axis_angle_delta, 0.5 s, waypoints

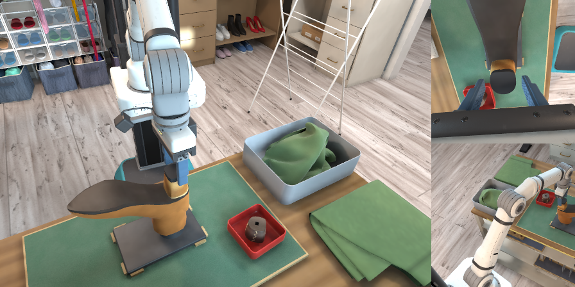R 693 -58 226, 1 0 -100, -99 -13 -1, 61. Camera 1139 -157 679, -70 30 -64, 37 93 3

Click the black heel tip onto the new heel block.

position: -0.2 0.0 2.7; rotation: 0.34 0.94 -0.06 0.1; gripper: 6.2
